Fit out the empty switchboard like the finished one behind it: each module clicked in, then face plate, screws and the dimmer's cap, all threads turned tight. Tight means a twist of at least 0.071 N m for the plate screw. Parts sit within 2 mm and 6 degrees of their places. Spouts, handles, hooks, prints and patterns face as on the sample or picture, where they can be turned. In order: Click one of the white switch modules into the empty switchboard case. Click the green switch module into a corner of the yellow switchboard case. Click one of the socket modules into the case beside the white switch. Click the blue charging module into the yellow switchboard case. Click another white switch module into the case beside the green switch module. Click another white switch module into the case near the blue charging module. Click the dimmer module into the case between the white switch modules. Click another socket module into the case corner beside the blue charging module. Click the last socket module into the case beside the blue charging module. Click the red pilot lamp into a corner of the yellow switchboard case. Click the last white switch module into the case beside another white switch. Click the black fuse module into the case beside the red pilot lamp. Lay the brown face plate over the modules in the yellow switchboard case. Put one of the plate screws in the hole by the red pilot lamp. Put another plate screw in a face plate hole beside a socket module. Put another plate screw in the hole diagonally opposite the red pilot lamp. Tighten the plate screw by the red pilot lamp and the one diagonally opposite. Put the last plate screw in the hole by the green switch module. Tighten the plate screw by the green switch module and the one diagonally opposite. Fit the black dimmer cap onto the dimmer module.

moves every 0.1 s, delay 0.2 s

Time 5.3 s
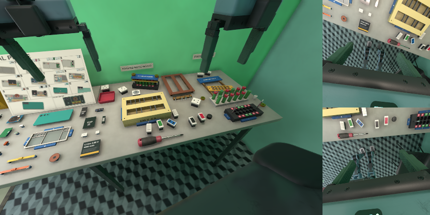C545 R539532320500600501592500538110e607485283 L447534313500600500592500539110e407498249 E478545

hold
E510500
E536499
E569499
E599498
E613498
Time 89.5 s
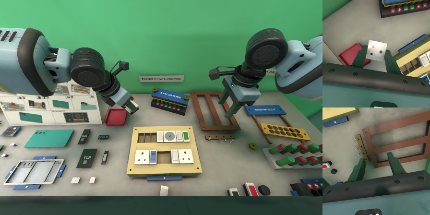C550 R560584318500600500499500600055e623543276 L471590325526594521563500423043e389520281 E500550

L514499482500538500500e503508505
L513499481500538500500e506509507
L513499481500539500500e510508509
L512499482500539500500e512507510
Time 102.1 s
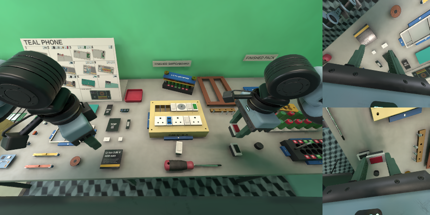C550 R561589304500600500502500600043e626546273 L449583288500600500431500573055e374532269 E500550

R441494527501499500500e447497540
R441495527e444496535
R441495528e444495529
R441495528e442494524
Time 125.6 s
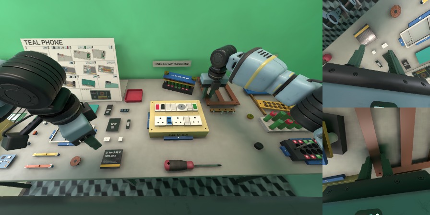C550 R562608359500600500600500500023e599553292 L449584288500600500431500573055e374532269 E500550

R500461500
R500452500
R498454497e501477500
R495463491500499499500e503480499
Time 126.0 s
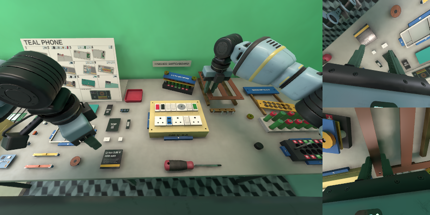C550 R562593359499600500600501500023e599546293 L449584288500600500431500573055e374532269 E500550

R491476481500491499500
R486488472500481500500
R484495468500476500500
R483499468500474500500
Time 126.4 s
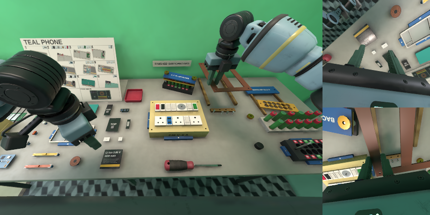C550 R558581351500600500599500514023e603541291 L449583288500600500431500573055e374532269 E500550

R483500468499473500500
R483500468499472500500
R483500468500472500500e505499497
R483500468500473500500e503498498
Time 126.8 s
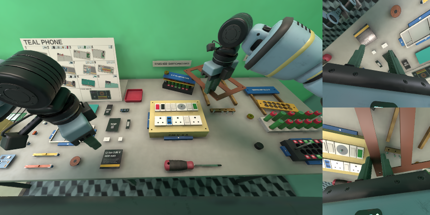C550 R550581337500600500585500552023e607543289 L449583288500600500431500573055e374532269 E500550

R483499468500473500500e503500498
R483500468500473500500e500501500
R483500468500473500500e500501500
R483500468500473500500
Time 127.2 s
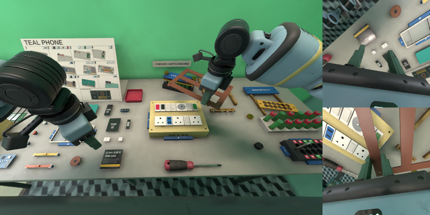C550 R543581324500600500556500583023e608543288 L449584288500600500431500573055e374532269 E500550

R483503468500473500500
R485508471500473500500
R489517480500476500500
R493524488500480500500
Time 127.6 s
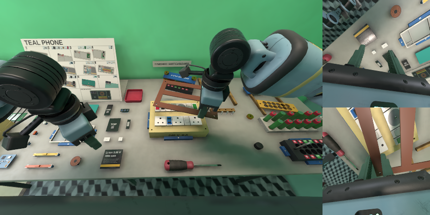C550 R535583310500600500518500598023e607544289 L449584288500600500431500573055e374532269 E500550

R497522494500488500500
R499514499
R500507500
R500502500500501501500
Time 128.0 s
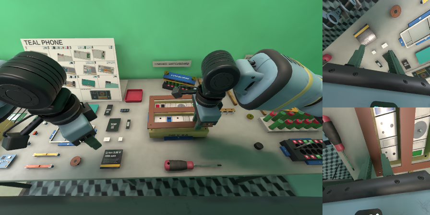C550 R534592307501600500499500600023e606549289 L449584288500600500431500573055e374532269 E500550

hold
hold
R500499501498500501500
R500498502496500501500
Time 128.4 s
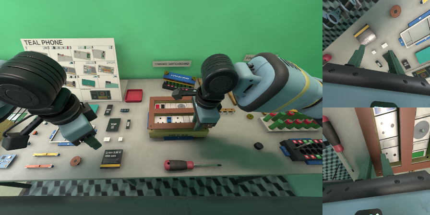C550 R534593307500600500500500600023e607550288 L449584288500600500431500573055e374532269 E500550

R501498503495500500500
R501498503495500500500
R501499502495500500500
R500500501495500500500
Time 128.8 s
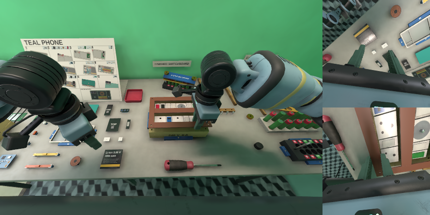C550 R534592308500600492499508600023e606550289 L449584288500600500431500573055e374532269 E500550

R500500501495500500500
R500501501496500500500
R500503500
R500504499
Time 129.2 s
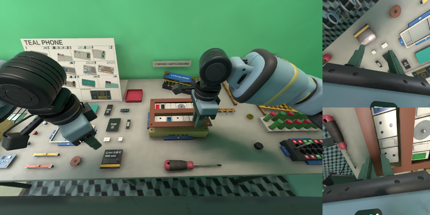C550 R534592308500599485499515599023e604551290 L449584288500600500431500573055e374532269 E500550

R500504499
R500504499e502499499
R500504499501500501500e502498499
R500504499501500500500
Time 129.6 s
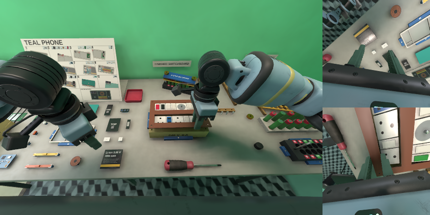C550 R534594308500599485499515599023e605551289 L449584288500600500431500573055e374532269 E500550

R500504499502500500500
R500505499502500500500
R500505500502500500500
R500505499502500500500
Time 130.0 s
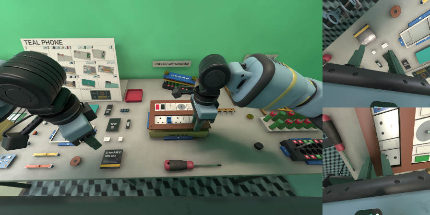C550 R534596308500599489499511599023e606551289 L449584288500600500431500573055e374532269 E500550

hold
hold
hold
R500501500498500500510
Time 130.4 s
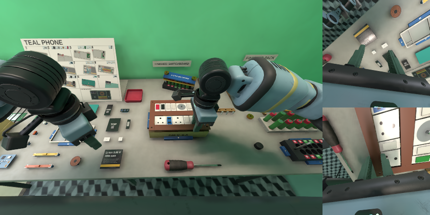C550 R534597308500600492499508600023e606552288 L449584288500600500431500573055e374532269 E500550

R500501500498500500506
hold
hold
hold
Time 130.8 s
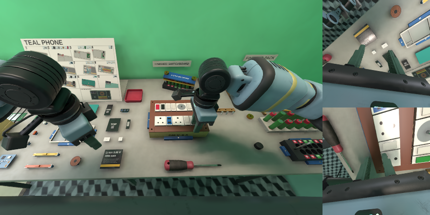C550 R534597308500600491499509600029e606552289 L449584288500600500431500573055e374532269 E500550

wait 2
R501499501
R504493504500498500500
R509486508501492500500
R519487517502477500500
R528493525502463500500
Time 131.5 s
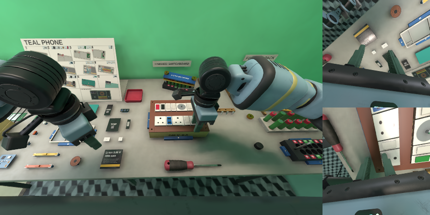C550 R535595309500600491497509600029e607550288 L449584288500600500431500573055e374532269 E500550

R532498529502457501500
R531500529502456502500
R531503528502455501500e513496491
R530507528502455501500e511497492
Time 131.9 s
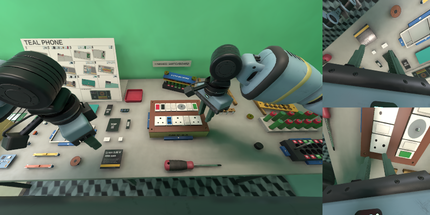C550 R547592319503600495446506584029e612549285 L449584288500600500431500573055e374532269 E500550

R529510528502456502500e510500492
R527514525501458503500
R523516521501460502500
R515515514501471501500
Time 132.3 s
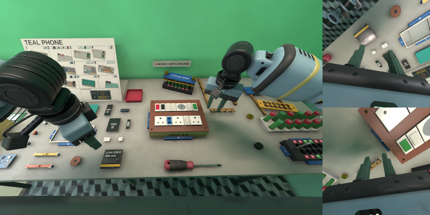C550 R560596331502600499406502534029e617549281 L449584288500600500431500573055e374532269 E500550

R506512506500484501500
R501507501
hold
R500500500501500500500
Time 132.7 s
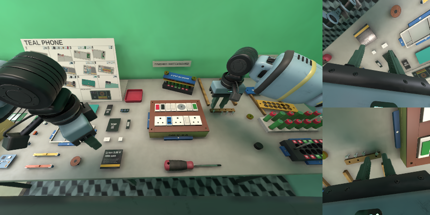C550 R566602336500600499400500498029e618551280 L449584288500600500431500573055e374532269 E500550

hold
R500501500500500500490
R499507500
R499514500
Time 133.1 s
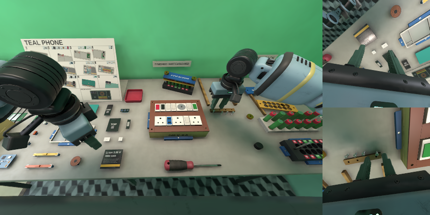C550 R566602336500600500400500498029e618551280 L449584288500600500431500573055e374532269 E500550

R499514500
R500511500
R500506500
hold
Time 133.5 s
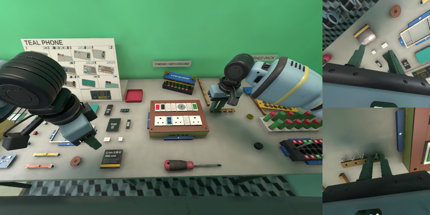C550 R565607336500600500400500498019e617554280 L449584288500600500431500573055e374532269 E500550

hold
hold
R500500500500500500481
hold
hold
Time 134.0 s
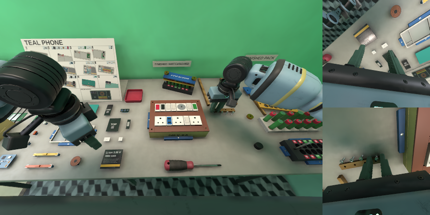C550 R565608336500600500400500498015e617554280 L449584288500600500431500573055e374532269 E500550

hold
R500499500
R500490500500499500500
R500479501
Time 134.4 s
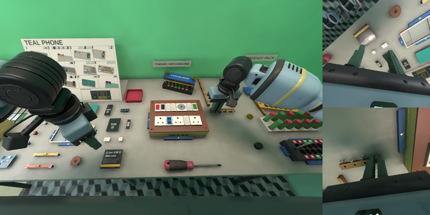C550 R565608336500600500400500498007e617554280 L449584288500600500431500573055e374532269 E500550

R497469501500497500500
R492465500500494500500e496482506
R476470502500492500500
R458478503500491500500
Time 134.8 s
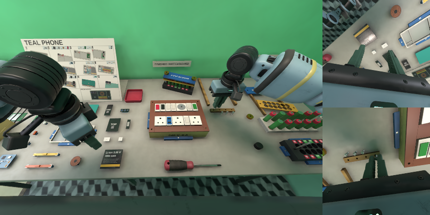C550 R564596336500600500400500493007e617548281 L449584288500600500431500573055e374532269 E500550

R444483504500490499500
R438485505500489499500
R436487505500489500500e450490525
R436489505500489501500e448490521
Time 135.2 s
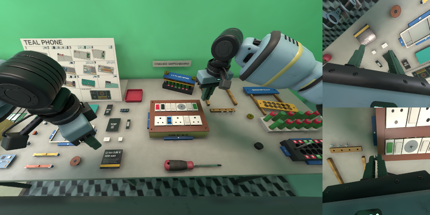C550 R542587338501600500402500478007e601545292 L449584288500600500431500573055e374532269 E500550

R436494505500489500500e445493517
R435500505501489500500e441497514
R438503505501490500500e443498509
R444503505501490501500e446497505
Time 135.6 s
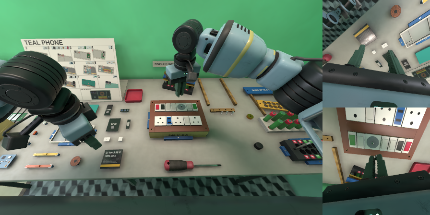C550 R514585340501600499407500462007e577542300 L449584288499600500431500573055e374532269 E500550

R456507504500492501500
R469511503500494500500
R483514501501496500500
R494512501501498501500
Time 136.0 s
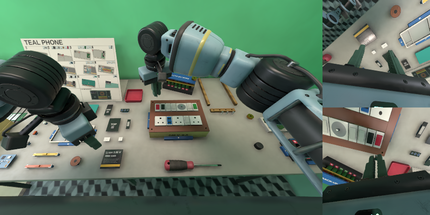C550 R494588342501600499413500451007e557542300 L449584288500600500431500573055e374532270 E500550

R500507500
hold
hold
R500500500
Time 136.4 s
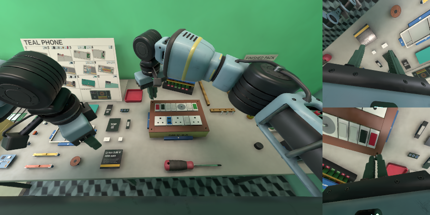C550 R492591342500600500414500450007e556544300 L449584288500600500431500573055e374532269 E500550

R500501500
R499505500
R498509500
R498509500
R499508500
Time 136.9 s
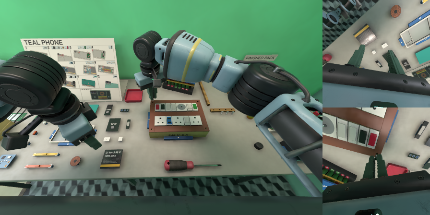C550 R492593342500600500414500450007e556545300 L449584288500600500431500573055e374532269 E500550

R500507500
R500505500
R500503500
hold
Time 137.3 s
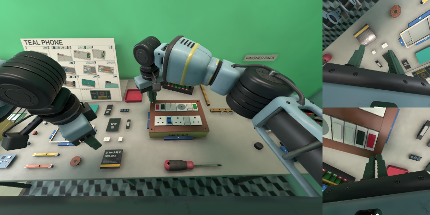C550 R492596342500600500414500450007e556546300 L449584288500600500431500573055e374532269 E500550

hold
hold
R500503500
R500505500
R500505500
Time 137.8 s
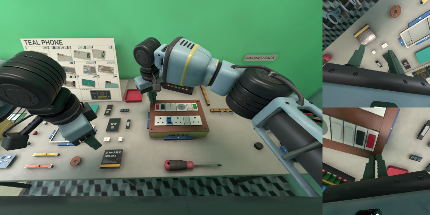C550 R492597342500600500414500450007e556547300 L449584288500600500431500573055e374532269 E500550

R500504500
hold
hold
R500501500500500500512
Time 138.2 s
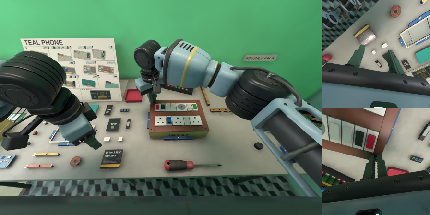C550 R492598342500600500414500450007e556548300 L449584288500600500431500573055e374532270 E500550

hold
hold
hold
R503496500
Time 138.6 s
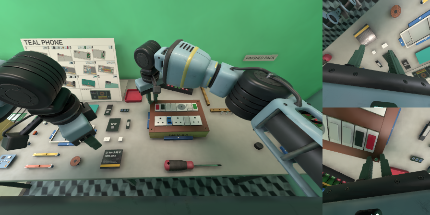C550 R492598342500600500414500450019e556548300 L449584288500600500431500573055e374532269 E500550

R507489500500501500500
R518485499500507500500
R535487497500517500500e537493501
R550491495500525500500
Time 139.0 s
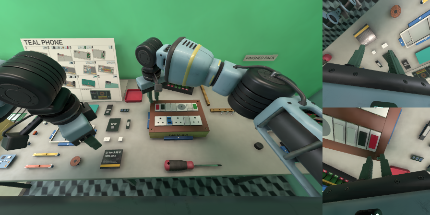C550 R496594342500600500412500453019e560546300 L449584288500600500431500573055e374532269 E500550

R558494495499529500500
R560497494499530500500
R560498494500531500500
R560500494500531500500e552501483
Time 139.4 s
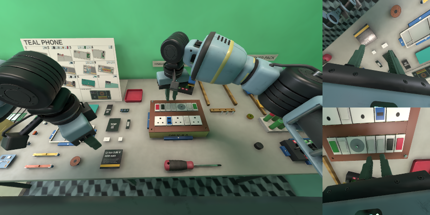C550 R519591340500600500400500492019e583546298 L449584288500600500431500573055e374532269 E500550

R561502494499531500500e548500481
R560505495499531500500e545502478
R559508495499530500500e543504475
R557509495500529500500
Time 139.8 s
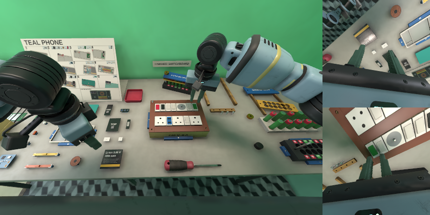C550 R545592337500600500408500538019e605547290 L449584288500600500431500573055e374532269 E500550

R554511495500528500500
R547512496500525499500
R536513497499520499500
R523512498499513500500
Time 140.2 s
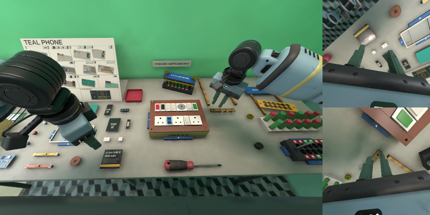C550 R569597335500600500431500573019e620549279 L449583288500600500431500573055e374532269 E500550

R511511499500507500500
R504508499500503500500
hold
hold
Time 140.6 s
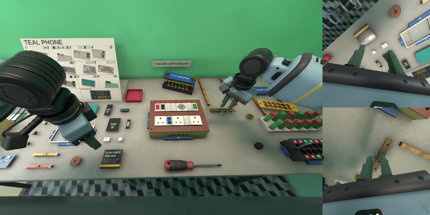C550 R575601334500600500442500581019e623551275 L449584288500600500431500573055e374532269 E500550

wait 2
R499508500
R499515500
R499516500
R500511500
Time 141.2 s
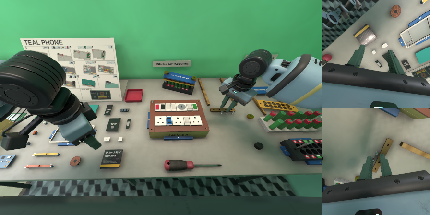C550 R575604334500600500442500581019e623553275 L449584288500600500431500573055e374532269 E500550

hold
R500502500
hold
hold
